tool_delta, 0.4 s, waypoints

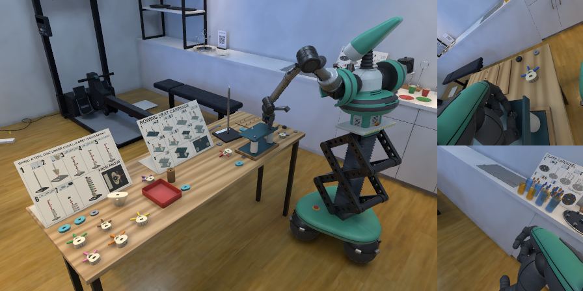R 884 770 2269, -32 94 13, 36 -1 93, 34, tips 16 13 110, 15 80 110, 6 44 74, -10 40 66, -21 39 60. L 314 817 1656, 0 100 1, -26 1 -97, 2, tips 17 -34 107, 18 -60 108, 7 -43 74, -10 -40 66, -22 -39 60. Base. Camera 940, 0 49 87, 100 -1 0

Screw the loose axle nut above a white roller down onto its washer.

R500500501500500500501t500500500i500500500m500500500r500500499l500500499 L500497500500500600498t502488493i502512493m500500497r500500497l501500498 B500500500
